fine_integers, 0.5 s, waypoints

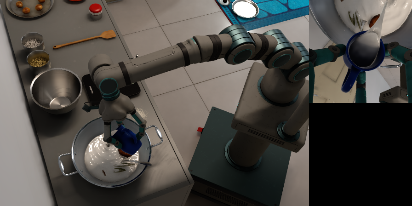R 487 500 170, -40 20 -89, -27 -96 -10, 65, tips 0 -41 179, 38 24 178, -34 21 178. Camera 242 1080 1347, 15 -53 -83, -92 -38 8
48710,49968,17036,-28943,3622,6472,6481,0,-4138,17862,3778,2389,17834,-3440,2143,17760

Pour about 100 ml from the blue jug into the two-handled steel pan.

49018,49842,16960,-28517,3675,8041,5005,0,-1764,16963,1032,587,16599,-981,618,16565
